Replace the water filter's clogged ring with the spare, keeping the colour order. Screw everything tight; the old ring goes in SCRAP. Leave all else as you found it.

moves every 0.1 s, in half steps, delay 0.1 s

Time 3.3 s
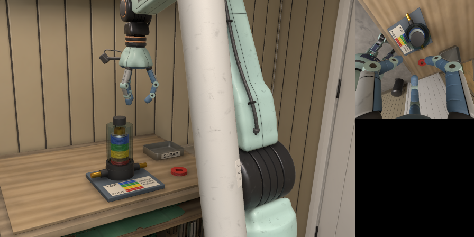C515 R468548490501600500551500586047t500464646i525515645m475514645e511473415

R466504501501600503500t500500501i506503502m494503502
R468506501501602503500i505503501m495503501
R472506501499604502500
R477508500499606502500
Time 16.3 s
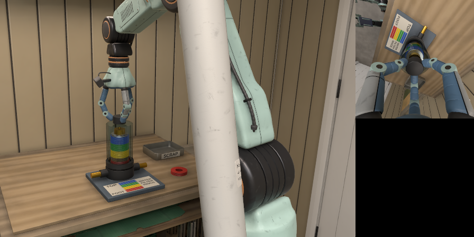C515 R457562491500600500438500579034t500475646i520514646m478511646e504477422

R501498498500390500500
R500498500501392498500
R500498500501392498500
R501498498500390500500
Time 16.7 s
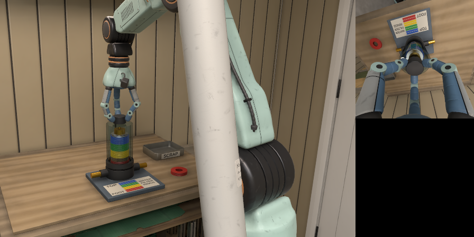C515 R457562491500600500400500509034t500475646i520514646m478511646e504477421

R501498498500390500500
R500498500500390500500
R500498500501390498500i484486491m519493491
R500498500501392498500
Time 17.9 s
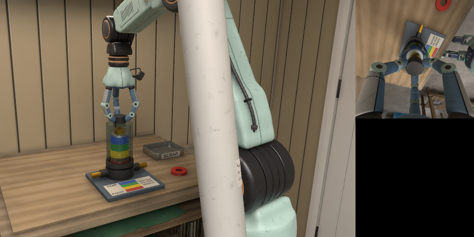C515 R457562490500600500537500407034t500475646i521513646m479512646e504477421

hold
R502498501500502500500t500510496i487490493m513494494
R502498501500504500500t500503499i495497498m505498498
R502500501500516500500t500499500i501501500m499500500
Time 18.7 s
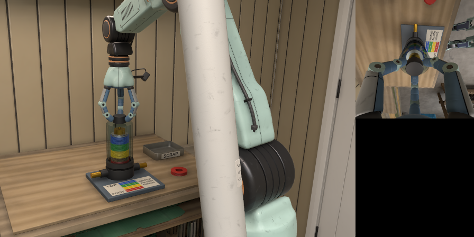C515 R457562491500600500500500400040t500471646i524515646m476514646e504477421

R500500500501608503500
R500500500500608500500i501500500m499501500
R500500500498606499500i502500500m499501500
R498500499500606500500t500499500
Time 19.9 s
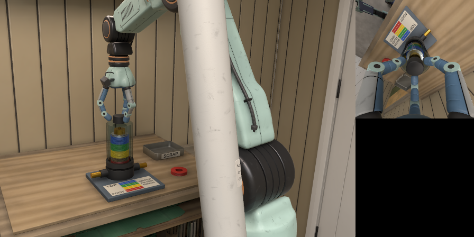C515 R457562491500600500436500577046t500469647i526515646m473515647e504477421

R500500500502606501500
R500500500499608502500
R500500500499610502500
R500500500500608500500
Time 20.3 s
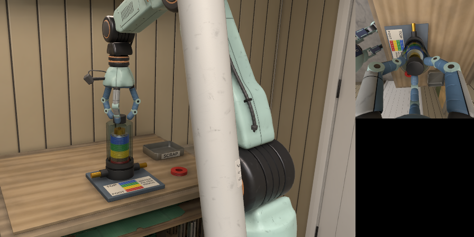C515 R457562491500600500512500599046t500469647i526515646m473515647e504477421

R500500500500608500500
R500500500502610501500
R500500500502608501500
R500500500499608502500
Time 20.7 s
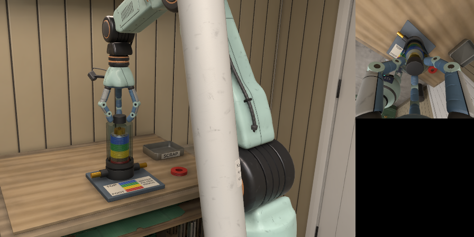C515 R457562491500600500581500559046t500469647i526515646m473515647e504477421

R500500500499608502500
R500500500500608500500
R500500500500608500500
R500500500500608500500
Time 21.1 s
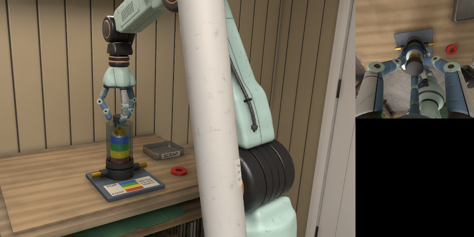C515 R457562491500600500598500482046t500469647i526515646m473515647e504477421

R500500500500600500500
R500500500500564500500
hold
hold
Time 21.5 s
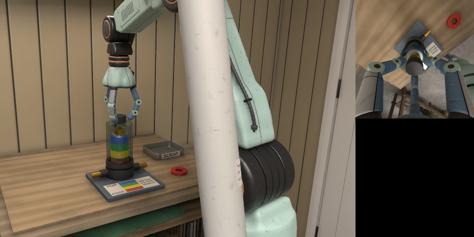C515 R457562491500600500572500431046t500469647i526515646m473515647e504477421

hold
Rt500506500i497498501m505497500
hold
R500500500502498501500t500506499i496497500m505497499
R500500500502496501500t500501500i495497500m505497500
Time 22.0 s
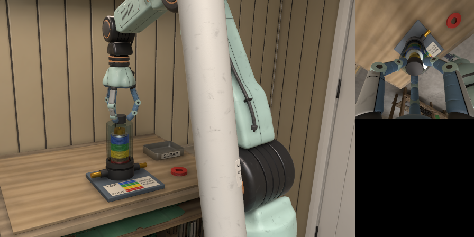C515 R457562491500600500572500431038t500473647i524514647m476513647e504477422

R500498500500488500500i495497500m501500500
R500498500500474500500t500504498i496498498m504498498
R500500500500442500500t500511496i490494495m512494495
R500500500501410498500t500513495i487491493m516493493
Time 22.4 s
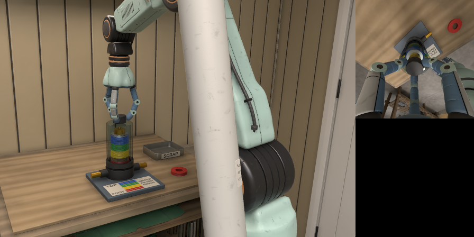C515 R457562491500600500582500443036t500474647i522514647m477512647e505477421

R500498500501392498500
R500498500500392500500t500513495i486489492m517492492
R500498500498390499500t500514494i484488491m518491491
R500498500501390498500t500515494i482487490m520490490
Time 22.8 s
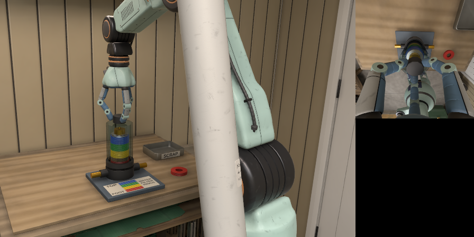C515 R457562491500600500598500518034t500475646i521513647m478512646e505477421

R500498500501392498500
R500498500500390500500
R500498500498390499500
R500498500500390500500
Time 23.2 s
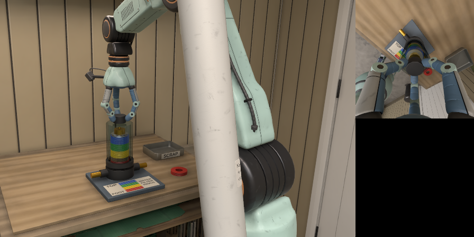C515 R457562491500600500553500585033t500475646i521513646m478512646e505477421

R500498500501392498500
R500498500501392498500
R500498500500390500500
R500498500500390500500
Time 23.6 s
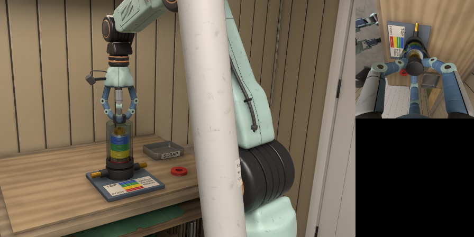C515 R457562491500600500475500597033t500475646i521513646m478512646e505477421

R500498500501388498500
R500498500501392498500
R500498500500392500500
R500498500500392500500i483486490m520491490
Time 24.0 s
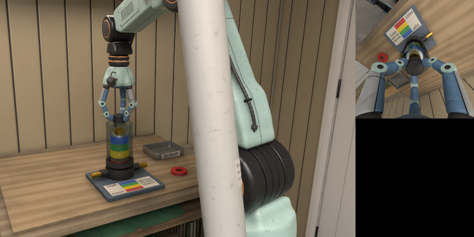C515 R457562491500600500412500548033t500475646i521513646m478512646e505477421

R500498500501388498500
R500498500501390498500
R500498500500390500500
R501498498500392500500
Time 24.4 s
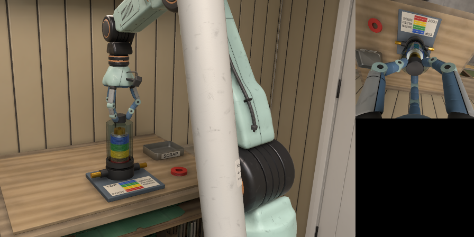C515 R457561491500600500406500467033t500475646i521513646m478512646e505477421

R501498498501392498500
R500498500501392498500
R500498500500390500500
R501498498500390500500
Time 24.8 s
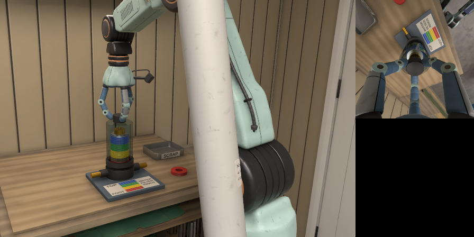C515 R457561491500600500460500409033t500475646i522512646m479512646e504477421

R501498498500390500500
R500498500500400500500
R500498500500436500500
R500498500500476500500
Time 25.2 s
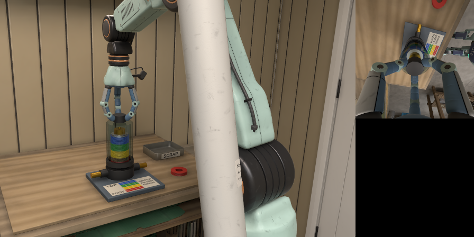C515 R457561491500600500533500406033t500475646i522512646m479512646e505477421

hold
hold
Rt500512495i486490493m515493493
R500498500500504500500t500504499i495496498m505498498
R500498500500518500500t500499500i501500500m499500500
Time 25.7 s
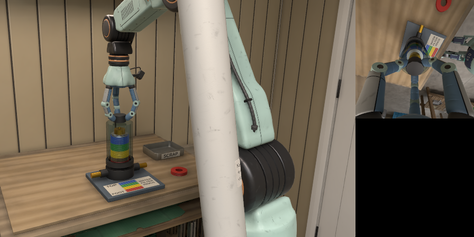C515 R457561491500600500537500407034t500475646i522512646m479512646e505477421

R503498499500534500500t500497500i502501500m497501500
R503500499500562500500t500495500i503503500m496502500
R500500500500590500500
R500500500500602500500t500498500
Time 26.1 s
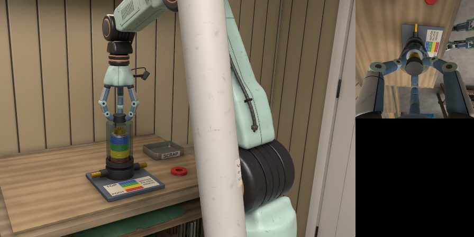C515 R457561490500600500502500400041t500471647i525514647m475514646e505477421

R500500500500604500500m498501500
R500500500499602502500i501500500
R500500500499602502500
R500500500500602500500t500499500
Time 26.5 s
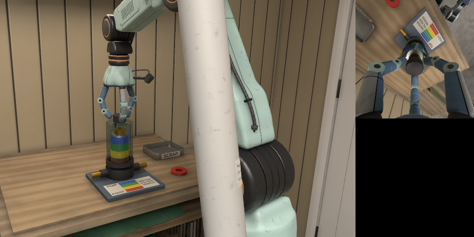C515 R457561491500600500432500427045t500470647i526515647m473515646e505477421

R500500500500604500500
R500500500500602500500
R500500500500600500500
R500500500500602500500
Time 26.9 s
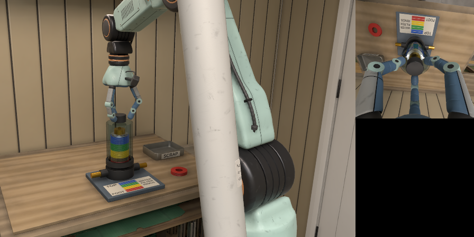C515 R457561490500600500400500495046t500469647i527515647m473515647e505477421

R500500500501596503500
R500500500501560503500
R500500500500522500500
hold
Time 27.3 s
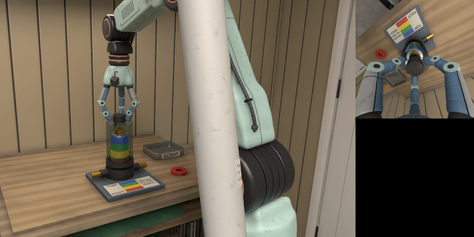C515 R457561490500600500412500548046t500469647i527515647m473515647e505477421

hold
Rt500505500i495497500m504498500
hold
Rt500505500i495497500m504498500
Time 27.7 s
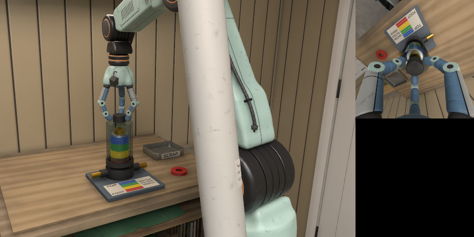C515 R457561491500600500413500549042t500471647i525514647m475515647e505477421

Rt500505500i495497500m504498500
Rt500503500i499500500m502499500
Rt500507498i490495496m509495497
Rt500514493i481489490m517490491
Rt500516492i478487488m520488489
R500500500500492500500t500515493i480488489m519489490
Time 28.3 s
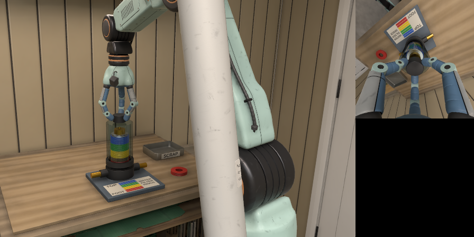C515 R457561490500600500413500549034t500476646i521513647m478513646e505477421

R500498500500454500500t500514494m518490491
R500498500500414500500i481488490
R500498500500394500500
R500498500500392500500t500516492i479487488m521489489
